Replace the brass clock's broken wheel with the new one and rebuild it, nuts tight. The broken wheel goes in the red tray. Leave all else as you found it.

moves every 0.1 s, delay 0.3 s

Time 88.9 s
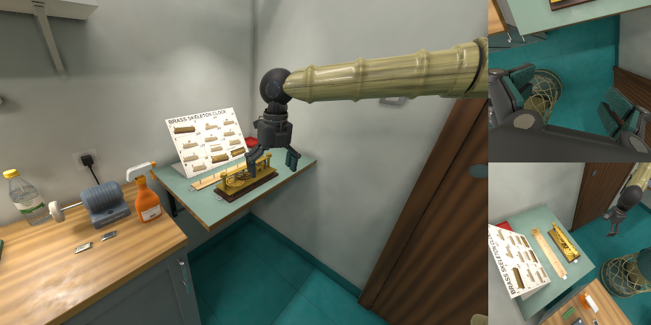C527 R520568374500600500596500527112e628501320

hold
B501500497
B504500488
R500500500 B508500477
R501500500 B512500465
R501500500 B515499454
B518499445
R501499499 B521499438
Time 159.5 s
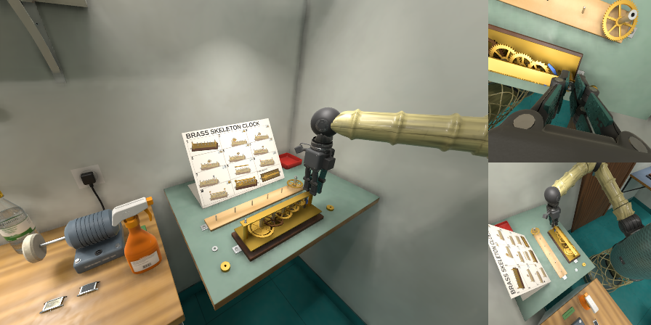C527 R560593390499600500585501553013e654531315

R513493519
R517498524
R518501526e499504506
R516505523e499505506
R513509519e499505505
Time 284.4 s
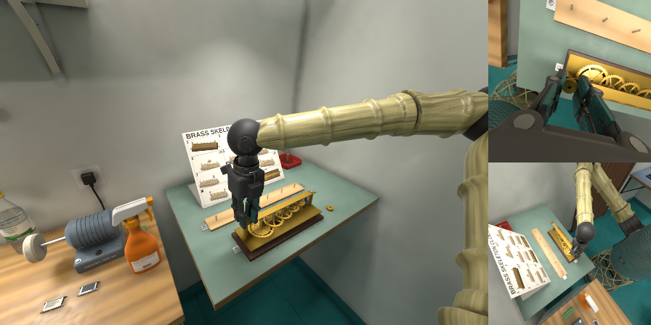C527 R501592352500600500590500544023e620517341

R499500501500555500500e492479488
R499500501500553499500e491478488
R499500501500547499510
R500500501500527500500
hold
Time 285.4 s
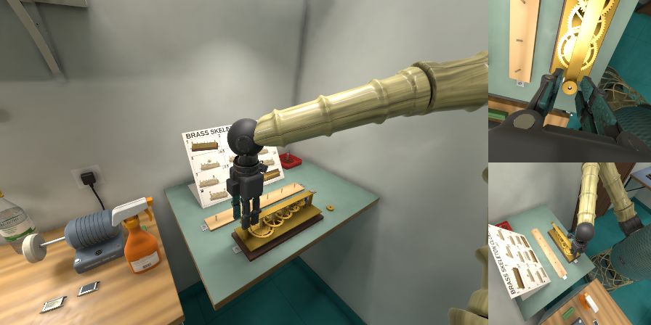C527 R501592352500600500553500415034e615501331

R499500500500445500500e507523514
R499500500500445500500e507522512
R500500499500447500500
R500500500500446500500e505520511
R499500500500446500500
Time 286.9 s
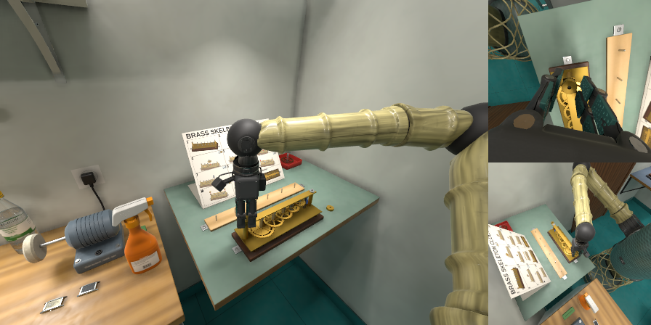C527 R501592352499600500480500598033e622529347

R500500500500449500500e500514506
R500500499500448500500
R500500499500449500500e499514506
R499500499500449500500
R499500500500448500500e499513506
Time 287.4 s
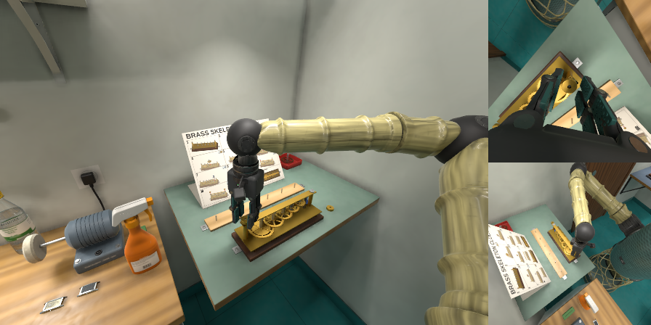C527 R501592353500600500408500538033e622537350

R499500500500448500500
R499500500500459500481e499509504
R500500500500478500500
hold
hold
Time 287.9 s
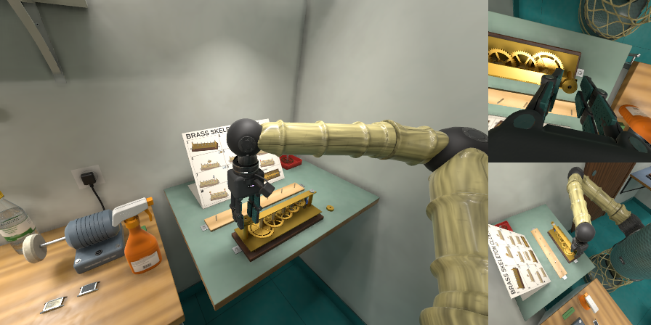C527 R501592352500600500416500446033e622544353

hold
hold
R499500500500522500500
R499500500500544500500e501490496
R499500500500552500500
R500500500500552500500e501489495
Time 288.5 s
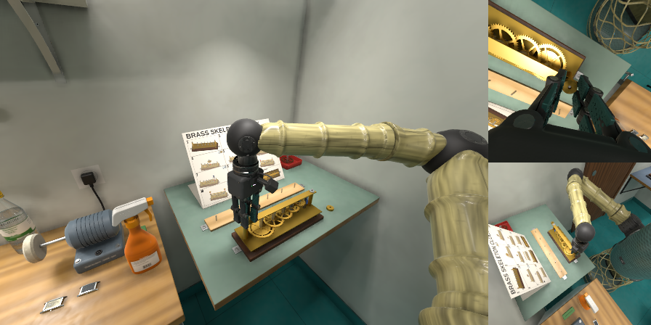C527 R501592352500600500428500430023e622545354

R500500500500552500500
R499500500500553500500e500488495
R499500500500552500500
R499500500500552500500e499489495
R499500500500552499500
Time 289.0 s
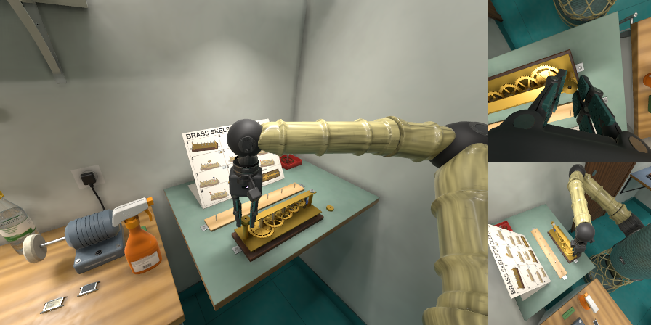C527 R501592352499600500401499513023e622539351

R499500500500552499500e500485494
R499500500500552500500e499487494
R499500500500552500500
R499500500500552500500e498485493
R499500500500553500500
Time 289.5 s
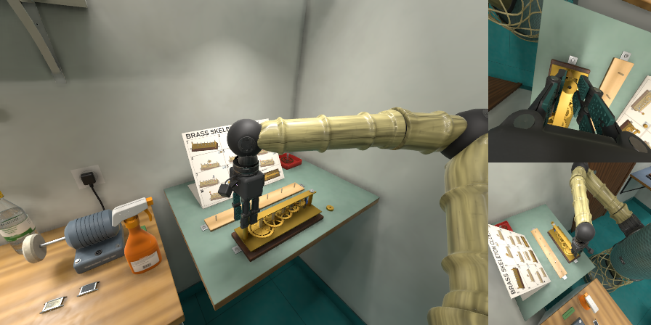C527 R501592352499600500456500590023e622531348

R499500500500552500500e498486493
R499500500500552500500
R499500500500551500500e497485493
R499500500500553500500
R499500500500554500500e496482491
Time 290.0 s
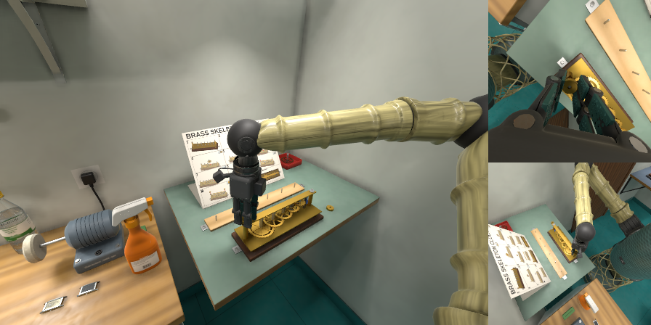C527 R501592352499600500550500586023e621523344

R499500500500549500500
R499500500500535500500e497489494
R499499500500522500500
R499499500500518500500
R499499500500518500500
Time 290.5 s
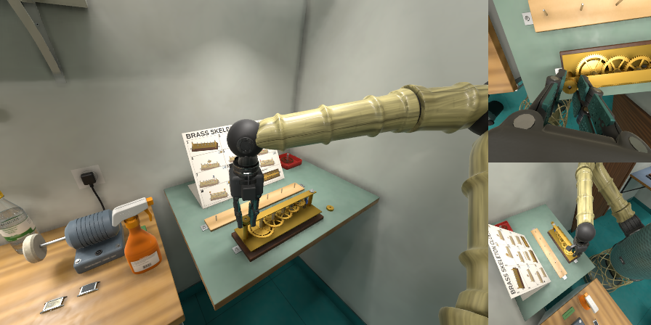C527 R501592352500600501600500508023e619514339

R499499500500518500500e498495498
R499499500500518500500
R499499500500517500500
R499499500500517500500
R499499500500518500500e498494496
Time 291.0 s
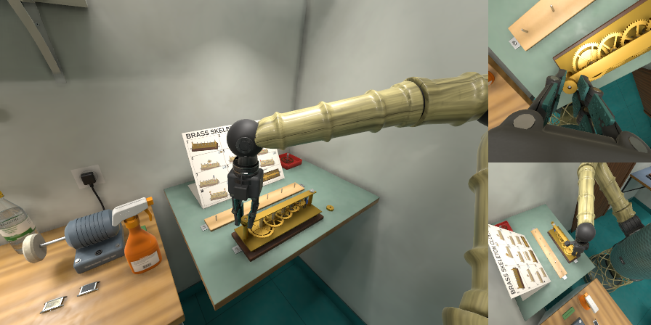C527 R501592352500600501596500473023e618510337

R499499500500518500500
R499499500500518500500
R499499500500518500500
R499499500500518500500e498494497
R499499500500517500500
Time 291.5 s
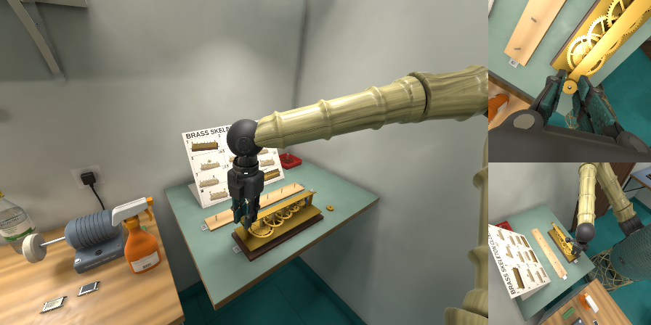C527 R501592352500600501580500441023e617506334

R499499500500513500500
R499500500500497500500
hold
hold
hold
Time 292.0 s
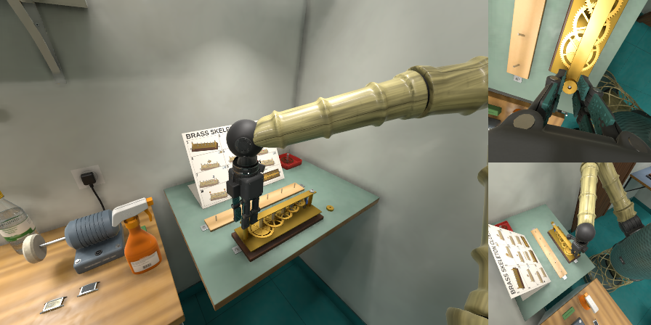C527 R501593352500600500561500421023e615503332

hold
R500500500500499500510
hold
hold
hold
R499498499
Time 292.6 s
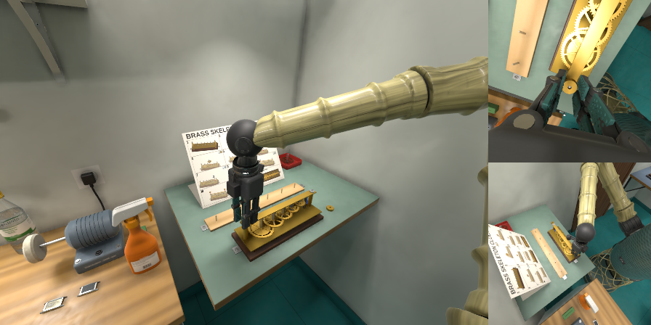C527 R501593352500600500565500424024e616503333

R501491500500499500500e504501498
R504485502500498500507e509503496
R513483506500494500500
R522486511500489500500
R534492517500485500500e534523491
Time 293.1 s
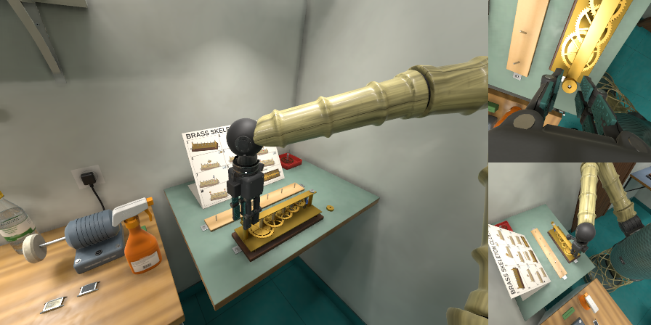C527 R502591352500600500566500424033e617503332

R542498522500482500500e539531491
R546500524500481500500e540533489
R547500523500481499500e537532488
R547500523500480499500e535533486
R547501524500480499500e532531485
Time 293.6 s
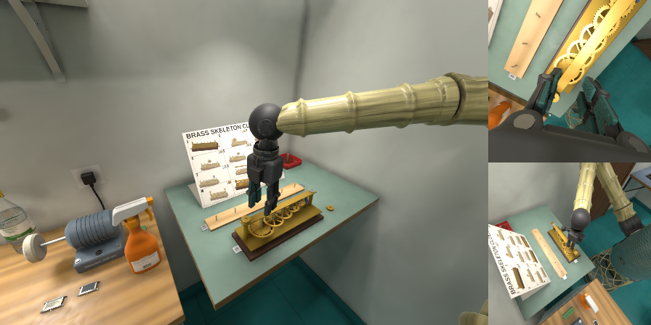C527 R516585360499600500581501441040e631513328

R548501525501480499500e529531485
R548500525501480499500e526529485
R547500524500480499500e523528486
R547500524500480499500
R547500524500480499500
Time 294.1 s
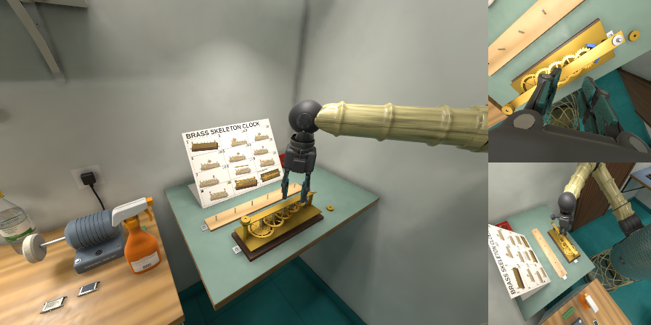C527 R541585373499600500597501474040e650531320

R547500524501480499500
R546501523501481499500
R542503522501482499500
R532510517500485499500e508518495
R521520511500486499500
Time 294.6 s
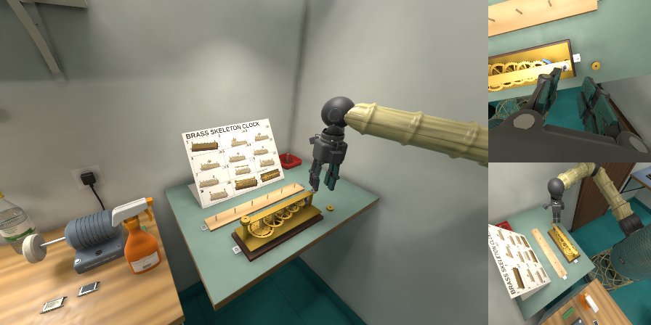C527 R565585385499600500600501508040e661545312

R510535505501485499500
R503544502501484499500
R500541500500486499500
R499532499500490500500
R499520499501495500500
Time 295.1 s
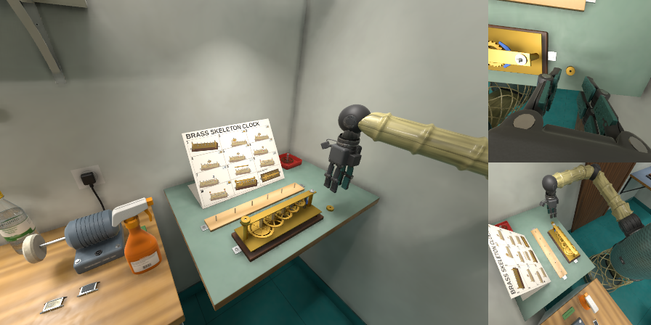C527 R582594395499600500591501541040e666555309

R499509500
R499503500500500500500
hold
R499499499
hold
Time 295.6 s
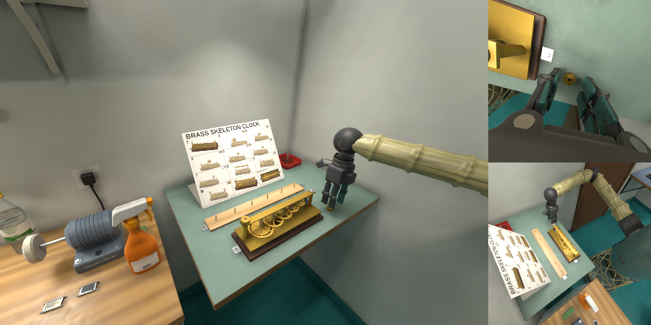C527 R582609395500600501584500554040e667559309

hold
hold
R499504500500500500493
R499509500
R499514500
R499516500
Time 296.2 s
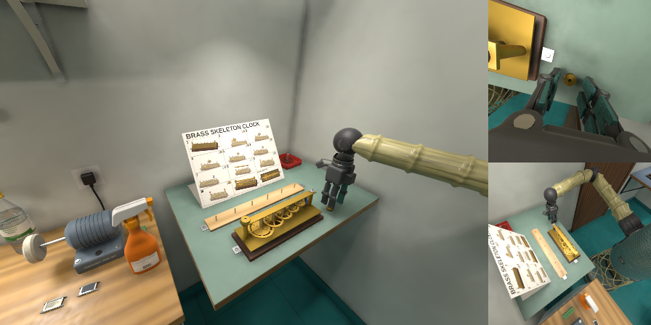C527 R582610395499600500584500554040e667559309

R499512500
R499506500
hold
hold
R500500500500500500482
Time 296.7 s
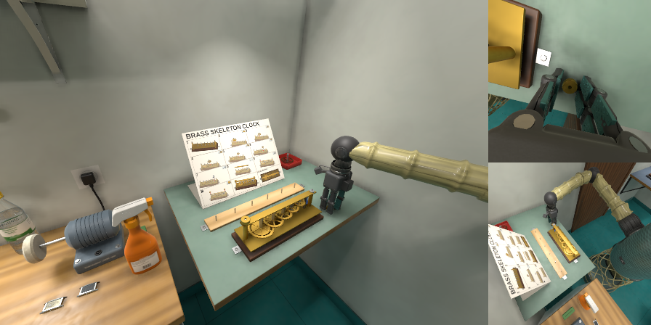C527 R582617395499600500584500554033e667560309

hold
hold
hold
hold
hold
R499492499500498500500
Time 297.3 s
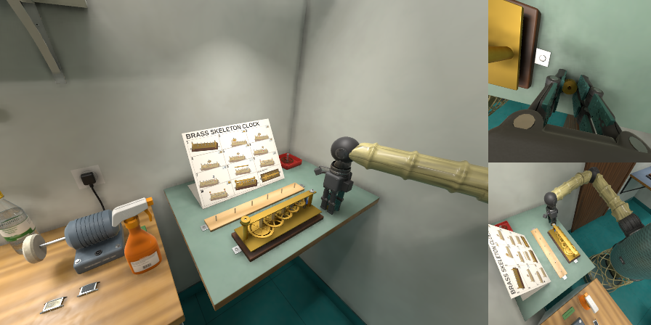C527 R582617395499600500584500554023e667560309

R499484500500492500500
R499476500501475500500
R499472500500459500500e499497501
R500470499500453500500
R500471500500451500500
R499470500500450500500
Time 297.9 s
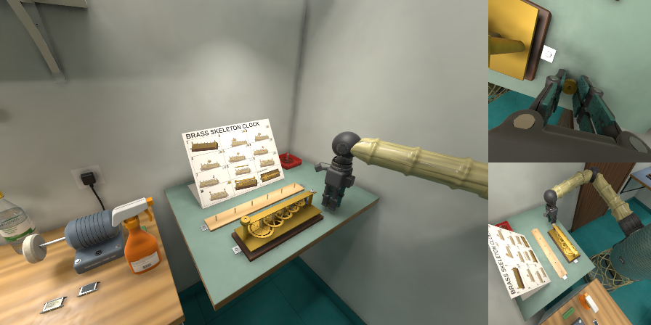C527 R582611395499600501573500568023e667559309

R497470499500449500500
R495472499500452500500
R493476498500455500500e495491505
R488480498500458500500e494492507
R483485497500460500500e492490509
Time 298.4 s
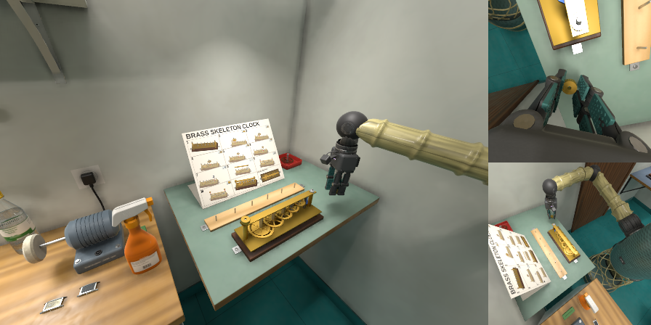C527 R582597395499600500499500600023e666555309

R479489497500459500500e492491510
R476493496500456500500
R473496495500453500500
R471499494500450500500
R473502494500454500500
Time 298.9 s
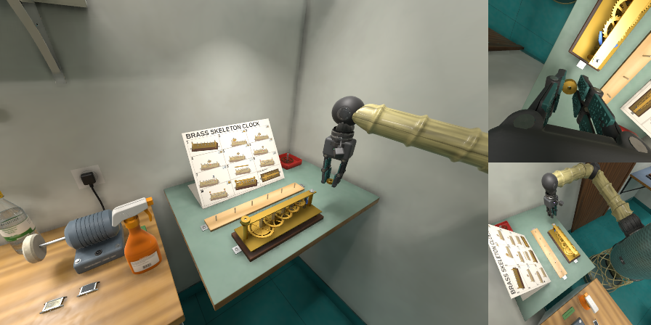C527 R576586394500600500426500567023e662550313

R479508496500465501500
R487510497500478501500
R495509498
R498505499
R499501500
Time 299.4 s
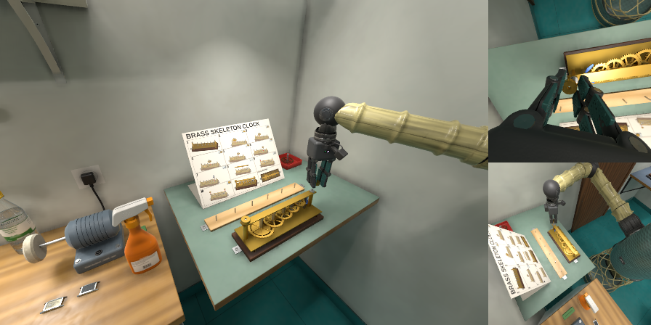C527 R561586391500600500401500483023e657545319

R500499500500500500500
R500499500
hold
hold
hold
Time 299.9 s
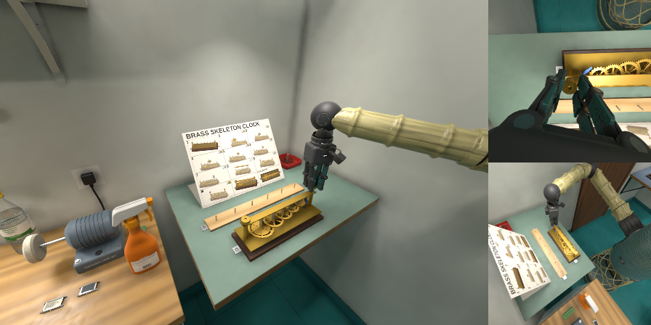C527 R560589390500600500403500475023e656545320

R499501499e501505501
R499503499
R500504500
R500503500
R499504499
R499505499
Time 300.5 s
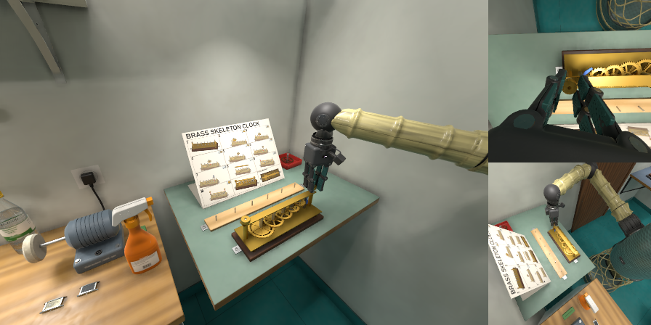C527 R560590390500600500403500475023e657546320

R499500500
hold
hold
hold
hold
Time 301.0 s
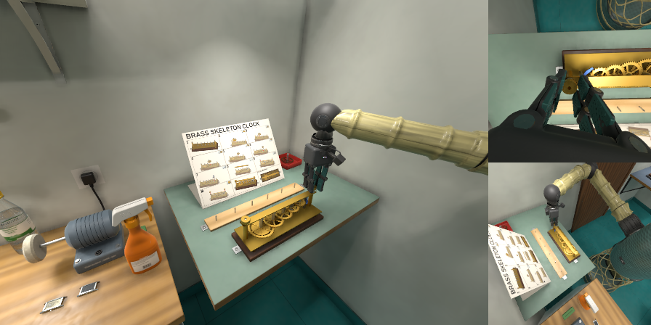C527 R560590391500600500403500475023e657547320

hold
R500500499
hold
R499501499
hold
R499501500
R500501500
R500501500
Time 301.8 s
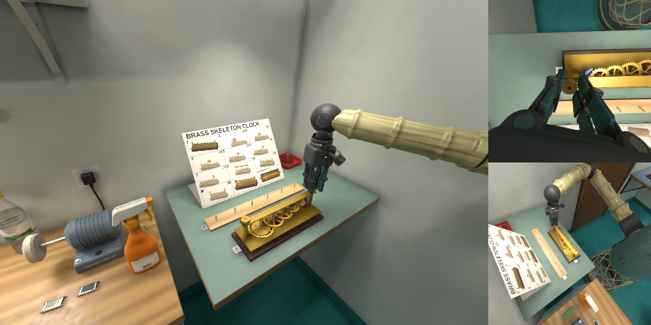C527 R560590390500600500403500475023e657547320

R499501500
R499502500
hold
R499501500
hold
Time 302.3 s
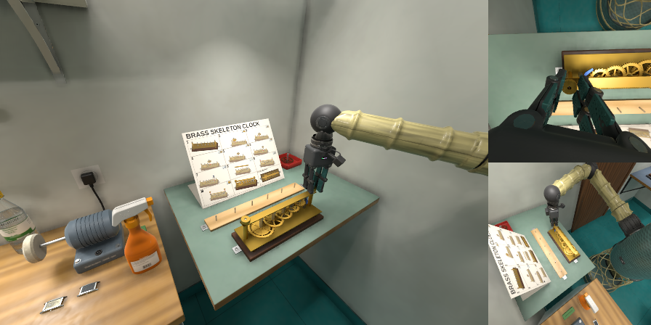C527 R560591390500600500403500475023e657547320

R499502500
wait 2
R500502500
hold
R500501500
R500501500500499500500
hold
R499502500
hold
R500502501
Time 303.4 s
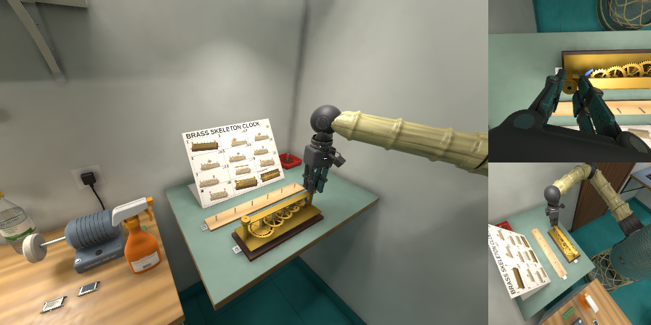C527 R560591390500600500403500475023e657547320

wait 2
R501501500
hold
R501502499
R500502499
hold
R499502499
R498502498
R498502499
R498501500
hold
R498502500
R498502501
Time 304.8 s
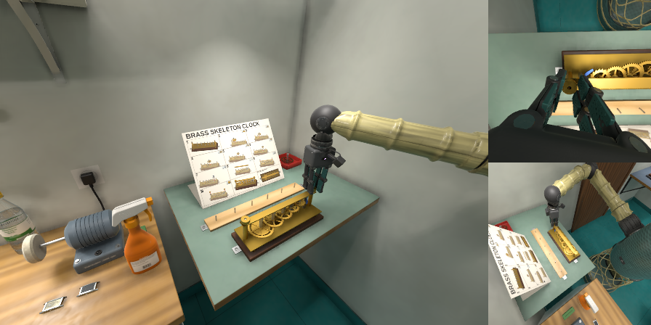C527 R560591390500600500403500474023e657547320

R498502502
R499501502
hold
R500502501
R501502500
R501502499
R501502498
R501502498500501500500
